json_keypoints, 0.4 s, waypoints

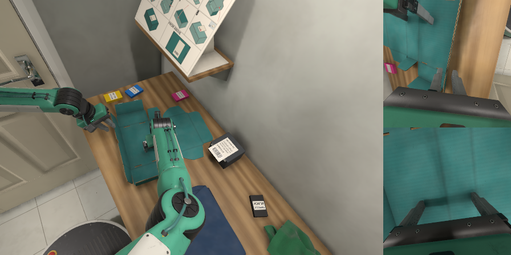R 581 170 16, 6 20 -98, 96 -28 0, 108. L 442 329 98, 41 -11 -91, -86 27 -42, 22. Base. Camera 330 -204 803, 45 37 -81, 76 -64 13
{"right": {"points": [573.7, 146.8, 133.9, 519.2, 188.5, 16.4, 642.3, 152.2, 16.5]}, "left": {"points": [392.9, 342.2, 206.6, 424.0, 334.6, 89.1, 460.2, 323.3, 106.9]}, "base": [0.0, 0.0, 0.000]}

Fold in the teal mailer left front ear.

{"right": {"points": [571.8, 147.2, 125.8, 517.5, 189.3, 7.9, 642.0, 152.1, 8.9]}, "left": {"points": [396.9, 411.9, 167.7, 426.9, 404.6, 51.3, 444.9, 398.9, 58.0]}, "base": [0.0, -0.1, 0.000]}
